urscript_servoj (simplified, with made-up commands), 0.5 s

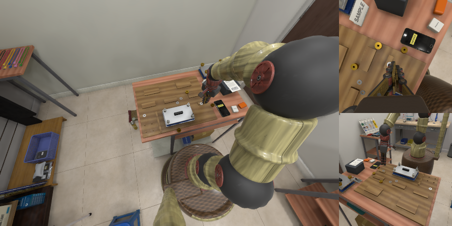R joints 19 -9 31 115 -8 37 48, 433 -161 85, 7 -12 -99, -87 -50 0, 0. Torso joints 110. Camera 38 177 763, 46 -10 -88, -21 -98 0
servoj([0.3263, -0.1512, 0.5374, 2.0014, -0.1470, 0.6528, 0.8371])
rq_move(255)
set_torso([0.110])

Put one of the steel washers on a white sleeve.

servoj([0.3223, -0.0572, 0.5795, 1.9014, -0.2576, 0.6789, 1.4719])
